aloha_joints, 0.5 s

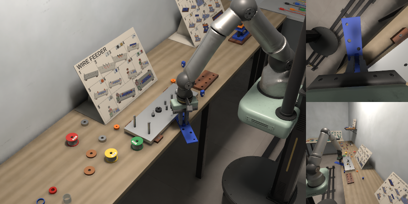R joints -58 35 -4 115 4 31 92, 305 380 29, 0 0 -100, 65 76 0, 13. Torso joints 502. Base. Camera -333 1532 1201, 44 -64 -63, -82 -57 0
[-1.014, 0.608, -0.066, 2.000, 0.076, 0.537, 1.604, 0.12, 0.502, 0.000, 0.000, 0.000]

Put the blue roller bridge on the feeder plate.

[-1.033, 0.585, -0.066, 2.051, 0.080, 0.508, 1.621, 0.00, 0.502, 0.000, 0.000, 0.000]
